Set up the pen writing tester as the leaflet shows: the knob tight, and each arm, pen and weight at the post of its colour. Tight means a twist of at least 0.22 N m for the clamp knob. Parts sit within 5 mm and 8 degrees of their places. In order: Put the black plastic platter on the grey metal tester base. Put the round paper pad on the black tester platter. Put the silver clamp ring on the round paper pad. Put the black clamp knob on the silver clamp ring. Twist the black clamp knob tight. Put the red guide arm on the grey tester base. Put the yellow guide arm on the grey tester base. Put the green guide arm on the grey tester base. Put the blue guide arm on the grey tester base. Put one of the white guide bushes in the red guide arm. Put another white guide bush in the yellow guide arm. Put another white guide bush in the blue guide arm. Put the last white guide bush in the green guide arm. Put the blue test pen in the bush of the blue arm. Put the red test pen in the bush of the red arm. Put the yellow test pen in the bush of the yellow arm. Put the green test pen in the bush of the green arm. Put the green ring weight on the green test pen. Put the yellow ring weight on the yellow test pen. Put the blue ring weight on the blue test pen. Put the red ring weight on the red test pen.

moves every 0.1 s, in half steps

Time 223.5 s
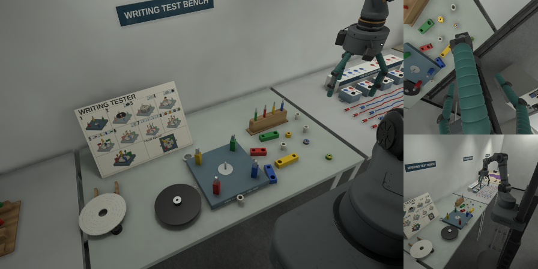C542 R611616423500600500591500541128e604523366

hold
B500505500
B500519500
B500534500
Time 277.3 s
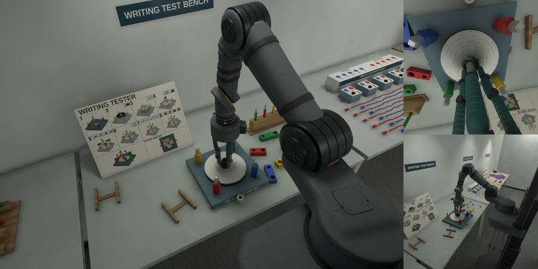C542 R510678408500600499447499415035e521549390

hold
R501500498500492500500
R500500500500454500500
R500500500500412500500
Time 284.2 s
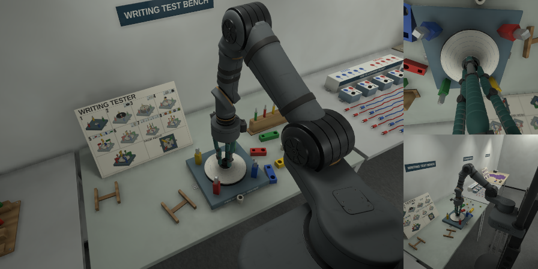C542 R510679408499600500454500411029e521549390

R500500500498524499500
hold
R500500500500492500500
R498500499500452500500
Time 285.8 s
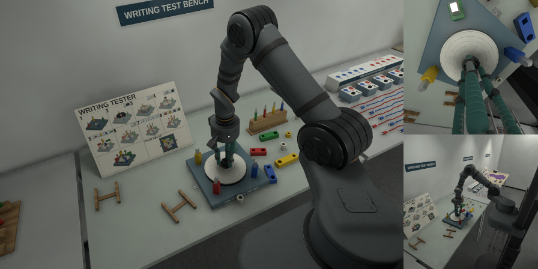C542 R510679407500600500597500525037e525551388

R500502500499388502500
R500500500499388502500
R500500500500388500500
R500500500500388500500
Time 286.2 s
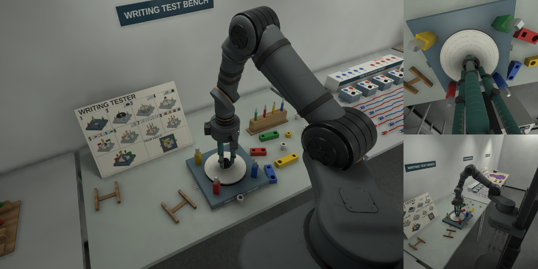C542 R510679408500600500555500583037e526551387

R500500500500388500500
R500500500500388500500
R500500500500388500500
R500500500499388502500
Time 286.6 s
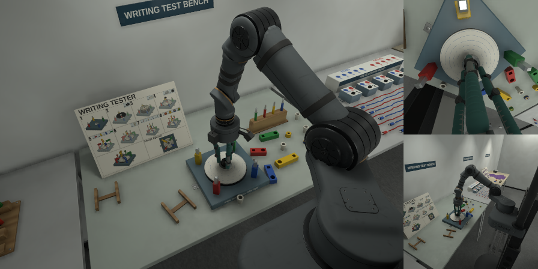C542 R510679407500600500466500594037e526552386

R500500500499388502500
R502500501500388500500
R500500500500388500500
R498500499500386500500
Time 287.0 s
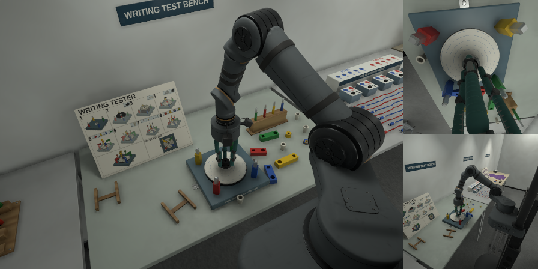C542 R510679407500600500408500538037e528552386

R499500502500394500500
R502500501500434500500
R500500500
hold
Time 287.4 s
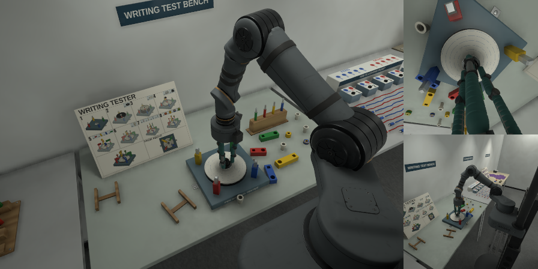C542 R510679408500600500401500488037e528552386

R500500500500500500485
hold
hold
hold
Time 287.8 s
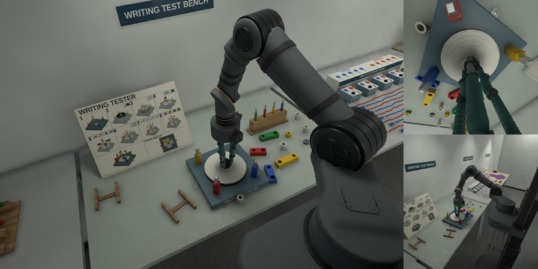C542 R510679407500600500401500488029e528552386

hold
hold
R500500500500500500492
hold
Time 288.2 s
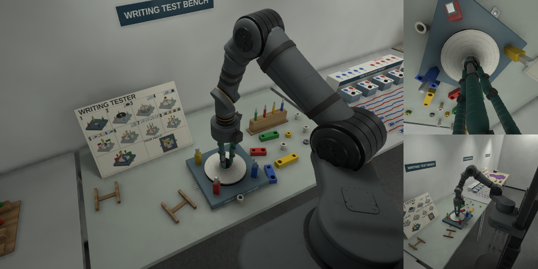C542 R510679407500600500401500488028e528552386

hold
hold
hold
R500500500500546500500
R500500500500594500500e503502499
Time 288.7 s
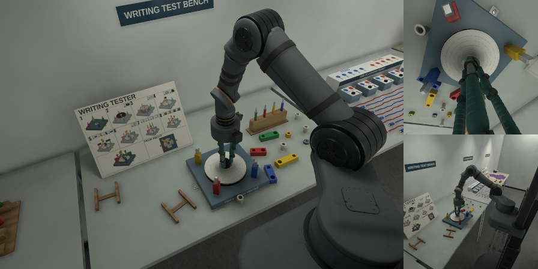C542 R510679407500600500400500501028e528552386

R500500500500612500500
R500500500501612498500
R500500500501612498500
R500500500500612500500
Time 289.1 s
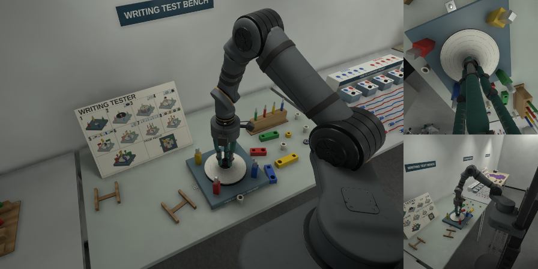C542 R510679407500600500433500574028e528552386

R500500500500614500500
R500500500500614500500
R500500500498612499500
R500500500498612499500
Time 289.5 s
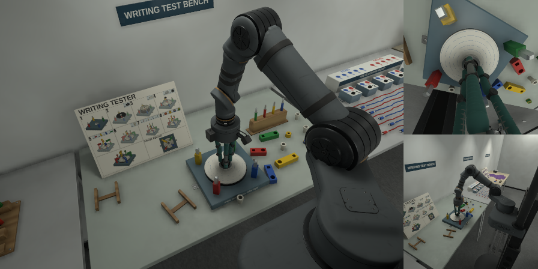C542 R510679407500600500510500599028e527552387

R500500500500612500500
R500500500499612497500
R500500500498612499500
R500500500500614500500
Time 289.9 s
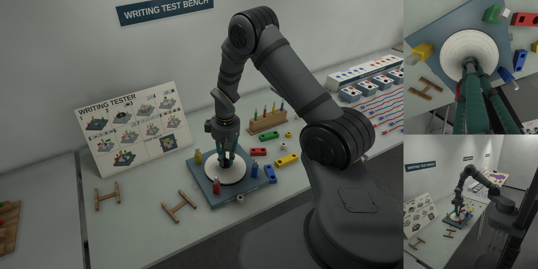C542 R510679407500600500580500559028e525551388

R500500500500614500500
R500500500500612500500
R500500500500612500500e500500500
R500500500498612499500
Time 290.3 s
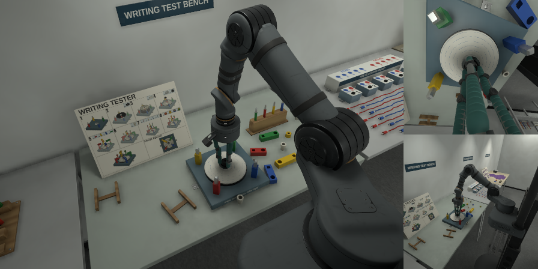C542 R510679407500600500600500490028e525551388

R500500500498612499500
R500500500499614497500
R500500500499614497500
R500500500500612500500
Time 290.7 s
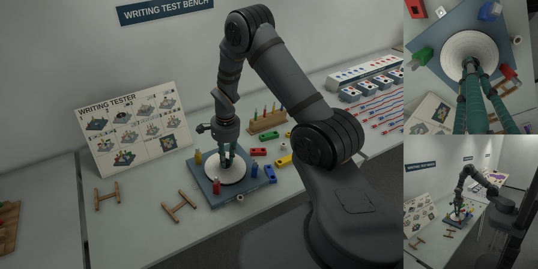C542 R510679408500600500551500414028e523550389

R500500500500612500500
R498500499500612500500
R498500499500610500500
R498500499500602500510
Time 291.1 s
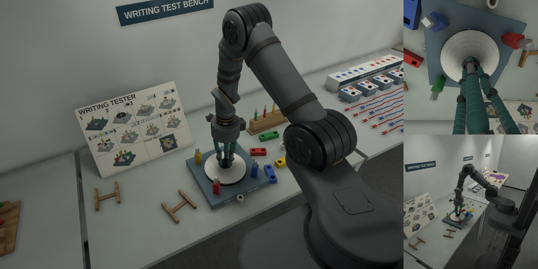C542 R510679408499600500471500404028e522550389

R500500500500564500509
R500500500498524499500
hold
R500500500500492500500
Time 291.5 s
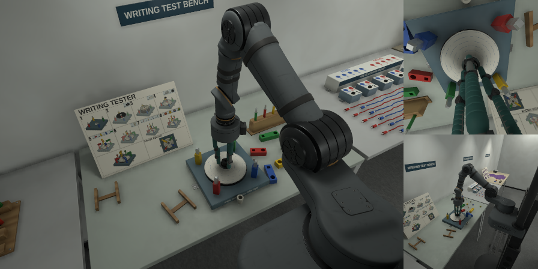C542 R510679408500600499445499417037e521550390

R500500500502454501500
R500500500500414500500
R500500500500392500500
R500500500500388500500
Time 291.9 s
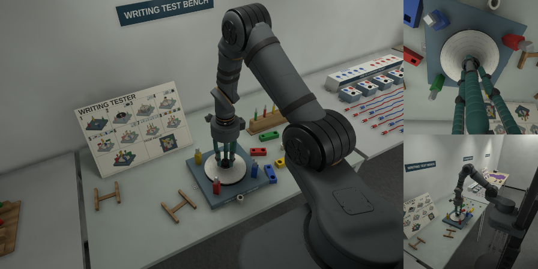C542 R510679408500600500495500400037e522550389

R500500500500390500500
R500500500499390502500e516504495
R500500500499390502500
R502500501499390502500
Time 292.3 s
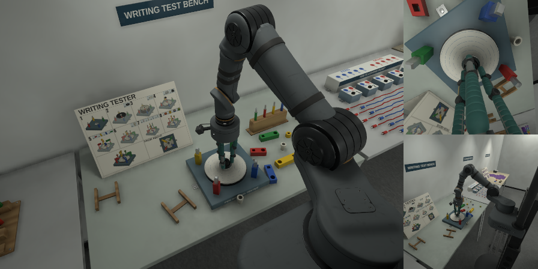C542 R510679407500600500569500428037e524551388

R500500500500390500500
R498500499500390500500
R500500500500390500500
R502500501499390502500
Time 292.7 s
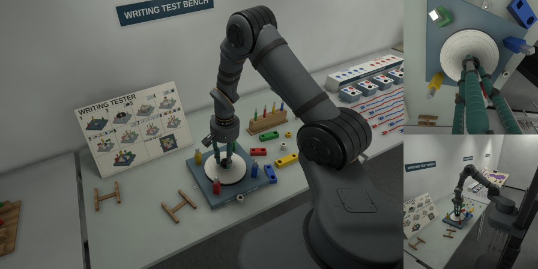C542 R510679407500600500600500501037e525551388

R500500500499390502500
R500500500500390500500
R500500500500390500500
R500500500500390500500
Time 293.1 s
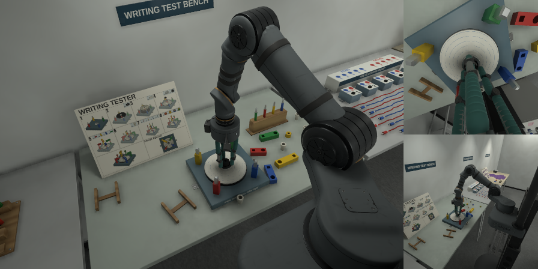C542 R510679407500600500574500567037e526552387

R500500500500390500500
R500500500500390500500
R500500500500390500500
R500500500500390500500
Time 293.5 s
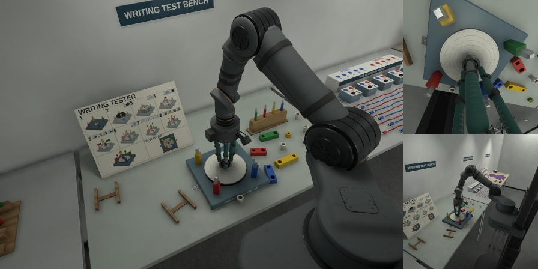C542 R510679407500600500492500600037e526552387

R500500500500388500500
R500500500500396500500
R500500500500436500500
R500500500500476500500
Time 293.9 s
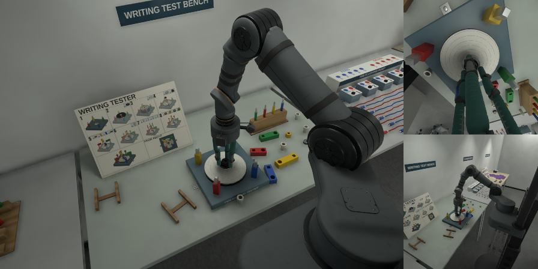C542 R510679407500600500431500572037e527552386

hold
R500500500498502499485
hold
R500500500500500500500
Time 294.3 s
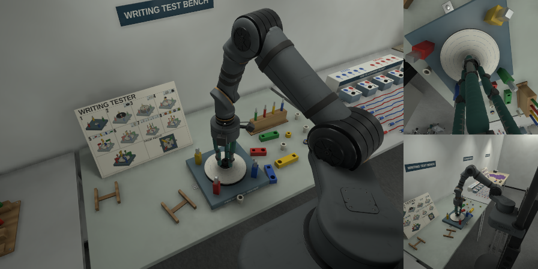C542 R510679407500600499430501571030e527552386

hold
hold
hold
R500500500500500500490
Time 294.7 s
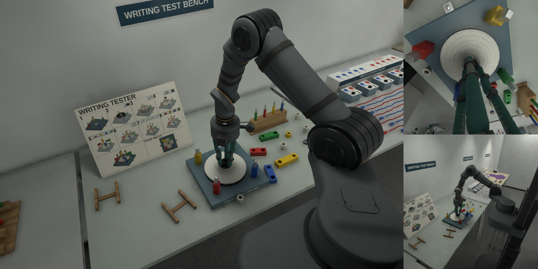C542 R510679407500600500429500571029e527552386

hold
hold
hold
hold
hold
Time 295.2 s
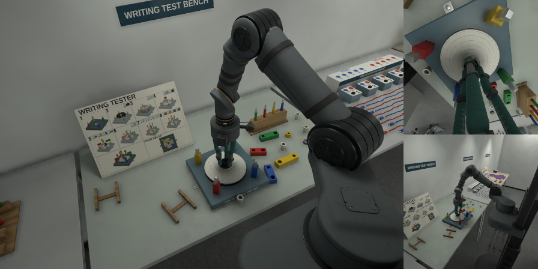C542 R510679407500600500429500571028e527552386

R500500500500546500500
R500500500500594500500
R500500500500612500500
R500500500500612500500
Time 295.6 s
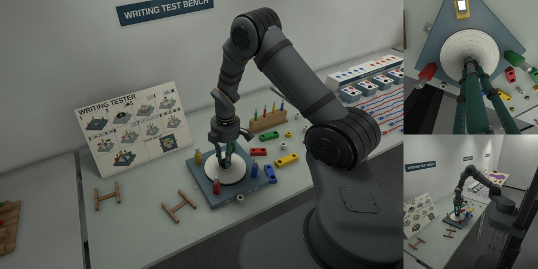C542 R510679407500600500486500599028e527552387

R500500500501612498500e498502499
R500500500501612498500
R500500500501612498500
R500500500501612498500
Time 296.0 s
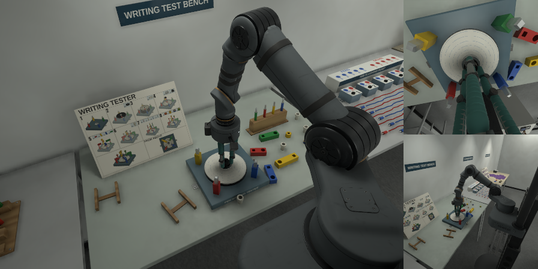C542 R510679407500600500564500577028e526552387

R500500500501612498500
R500500500498612499500
R500500500498614499500
R500500500498614499500
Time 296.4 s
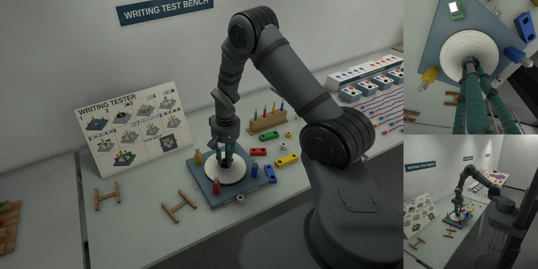C542 R510679407500600500600500504028e525551388

R500500500498612499500
R500500500498612499500
R500500500498614499500
R500500500498610499500
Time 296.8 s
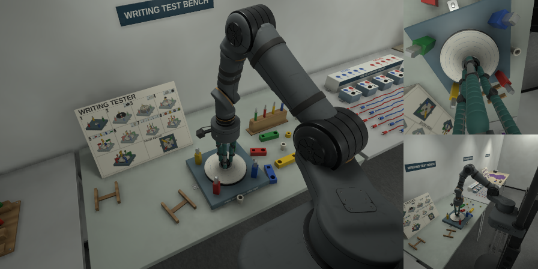C542 R510679408500600500577500436028e524551389

R500500500498586499500
R500500500498562499500
R500500500498550499500
R500500500498546499500
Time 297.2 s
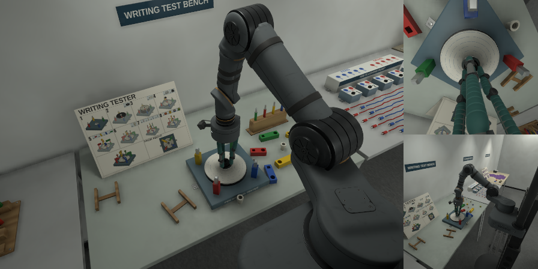C542 R510679408500600500531500405028e523550389

R500500500498546499500
R500500500500546500500
R500500500500546500500
R500500500500546500500
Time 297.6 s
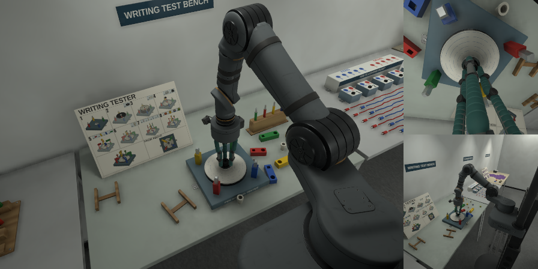C542 R510679408500600500501500400028e522550389

R500500500500546500500
R500500500500546500500
R500500500500534500500
R500500500500484500500
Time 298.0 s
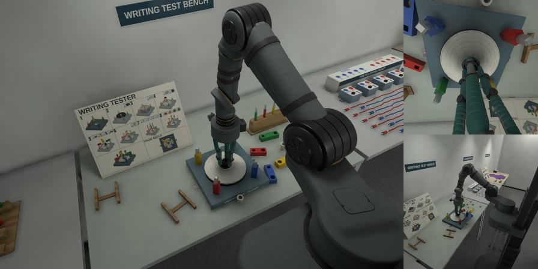C542 R510679408500600500472500404028e522550390

R500500500500474500500
hold
hold
hold
R500500500500514500500
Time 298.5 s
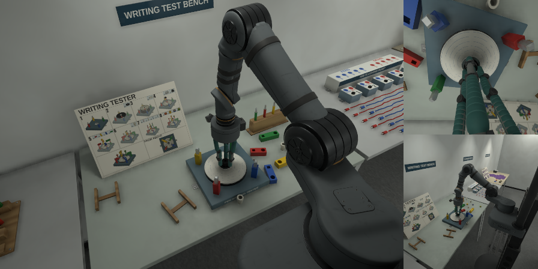C542 R510679408500600500482500402027e522550390

R500500500500528500500
R500500500500524500500
hold
hold
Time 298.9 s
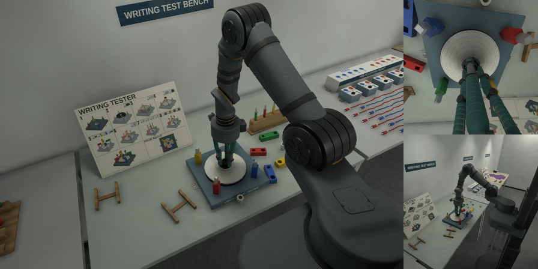C542 R510679408500600500470500405027e522550390

R500500500500502500510
hold
hold
hold
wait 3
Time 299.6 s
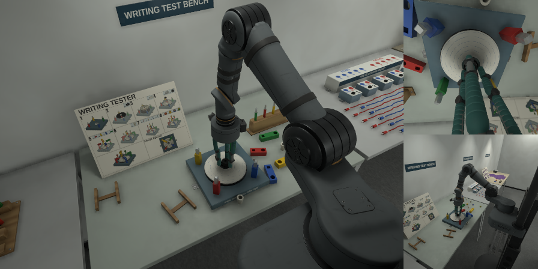C542 R510679408500600500469500405038e522550390

hold
R500496500
R500480500
R502462501500498500527
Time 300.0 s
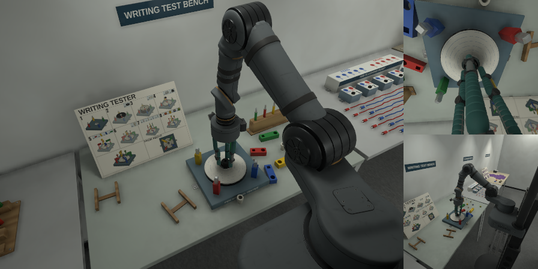C542 R510678408500600500469500405038e522548389

R510440508500488500500
R526428517500474500500
R550438534498452499500
R572456550498436499500
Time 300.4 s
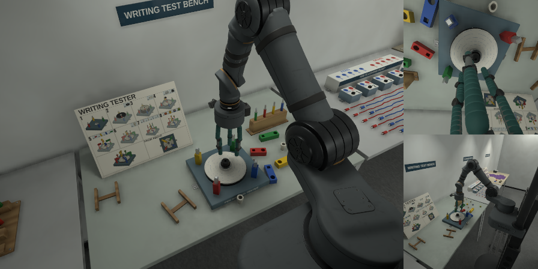C542 R515664411500600500488500401058e530539384

R583476562498428499500
R585492562500428500500
R583512560500428500500
R580530557500428500500
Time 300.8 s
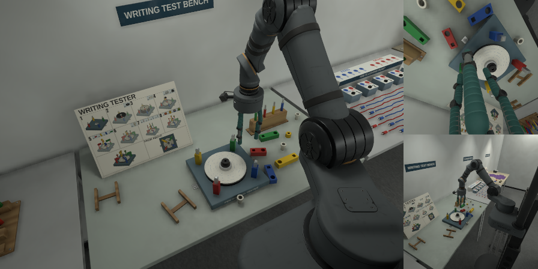C542 R533662425500600499540499408065e545542390

R571554553502428501500
R557570544502430501500
R540574530503440499500
R525568519503456499500
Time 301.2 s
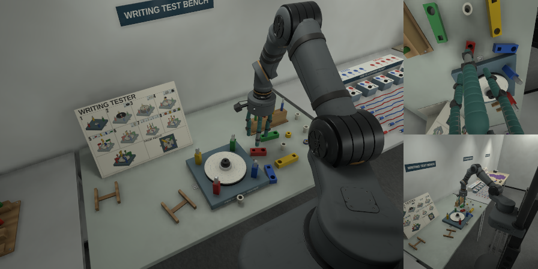C542 R546675434500600499579499439065e553554399

R511552510502476501500
R504532506
R502516501
R500508500
